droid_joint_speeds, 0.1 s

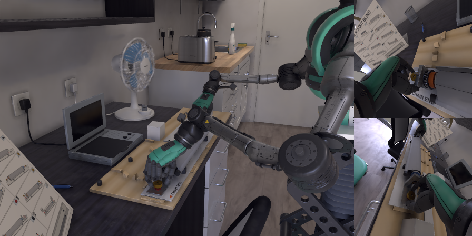R joints 35 41 -29 78 87 -74 -71, 509 -225 44, 2 9 -100, 19 98 10, 20, tips 15 22 124, 15 71 125, 6 44 74, -10 40 66, -22 39 59. L joints 22 45 -35 108 4 -85 77, 500 299 45, 6 7 -100, -77 -63 -9, 20, tips 15 -22 124, 15 -71 125, 7 -43 74, -10 -40 66, -22 -39 60. Torso joints 266. Base. Camera 182 1004 511, 33 -89 -33, -94 -35 0

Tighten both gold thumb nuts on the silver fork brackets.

[0.00, 0.00, 0.00, 0.00, 0.00, 0.00, 0.00, 0.79, 0.000, 0.000, 0.000, 0.000, 0.000, 0.000, 0.000, 0.000, 0.000, 0.000, 0.000, 0.000, 0.000, 0.000, 0.000, 0.00, 0.00, 0.00, 0.00, 0.00, 0.00, 0.00, 0.80, 0.000, 0.000, 0.000, 0.000, 0.000, 0.000, 0.000, 0.000, 0.000, 0.000, 0.000, 0.000, 0.000, 0.000, 0.000, 0.000, 0.000, 0.000, 0.00]
